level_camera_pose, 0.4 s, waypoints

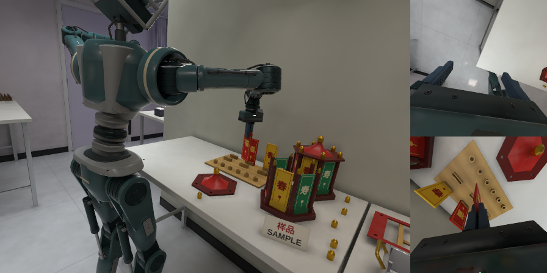R 236 263 1017, 0 100 1, -92 1 -39, 3. L -419 83 1323, 1 100 0, 81 -1 -58, 110. Base. Camera 463, 2 27 96, 100 -9 0
R559566504500600501408501461003 L395521581501600500581499442110 B500500500

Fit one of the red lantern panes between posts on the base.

R559562468500600500400500501000
